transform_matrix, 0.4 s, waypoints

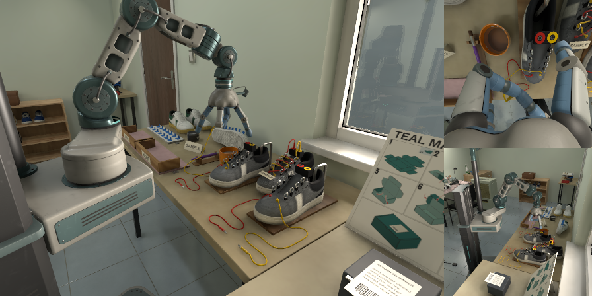R 511 -68 183, 0 1 -100, -93 -37 0, 0, tips 0 -7 126, 98 0 156, 0 7 126, -98 0 156. Base. Camera -229 -583 456, 77 54 -35, 58 -82 0
matrix: 0.366 -0.931 -0.003 0.511 -0.931 -0.366 0.008 -0.068 -0.008 0.000 -1.000 0.183; gripper: 0.000; thumb: 0.000 -0.007 0.126; index: 0.098 0.000 0.156; middle: 0.000 0.007 0.126; ring: -0.098 0.000 0.156
base: 0.000 0.000 0.000

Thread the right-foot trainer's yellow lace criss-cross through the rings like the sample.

matrix: -0.199 -0.980 -0.002 0.547 -0.980 0.199 -0.003 -0.152 0.003 0.001 -1.000 0.152; thumb: 0.000 -0.002 0.121; index: 0.097 0.000 0.156; middle: 0.000 -0.002 0.116
